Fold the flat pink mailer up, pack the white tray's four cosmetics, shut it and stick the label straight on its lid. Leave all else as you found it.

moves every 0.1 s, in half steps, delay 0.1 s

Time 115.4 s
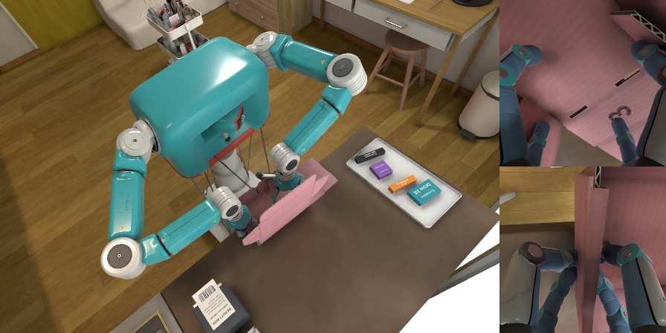C555 R469734353511599510599490489010t500488618i512500618m500511618r485500620e402675309 L504736380499600499437500578110t500562622i555500623m500438622r445500623e553648424

L497460497t500483501i482500500m500520502r518500500
L497444500t500477499i470500497m500531499r529500497
Rt500518487i472500476m500473477r532500473 L497438503500498500500t500477497i469500494m500532495r530500494e502460513
Rt500513492i478500484m500479485r526500481 L494450498500492500500t500470491i461500484m500541484r539500484e493464505
Rt500511493i480500486m500481487r524500484 L487470491499482499500t500510500i518500501m500486500r483500501e488480495
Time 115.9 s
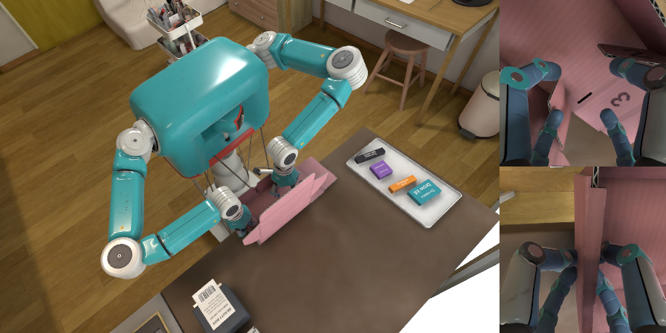C555 R469734353511599510599489490010t500488618i512500618m500511618r485500620e402675309 L503725379499600499437500577058t500538623i530500622m500466623r469500622e553641425

R499498501500500500500t500505497i490500495m500491495r512500494 L479488484499472499500i528500505r473500505e481498483
Rt500500499i500500501m500499500r499500500 L475496480500462500500t500523504e475498477
R499496501499500501500t500499500i501500500m500501500r498500500 L473506479500462500500
Rt500498500i502500500m500502500r497500500 L476514482500468500500
R500494500497500503500t500497500i503500500m500503500r496500500 L484526488499476501500
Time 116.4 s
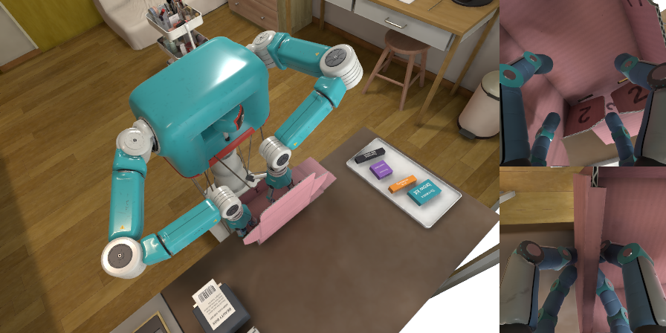C555 R469734353511599509599490490014t500486619i514500620m500513619r484500620e403675309 L498722374500600499418500558080t500547623i546500623m500454623r454500623e548639421

R500492500t500492502i509500502m500510502r491500502 L490538494497486500500
R500484500t500488503i513500503m500514503r489500502 L496546496499494499500
R501472499499500501500t500486504i514500504m500516504r488500503 L497548497500496500500
R501460499t500488503i513500503m500514504r490500502 L496546499
R503450497t500491502i510500502m500506502r493500501 L497542500
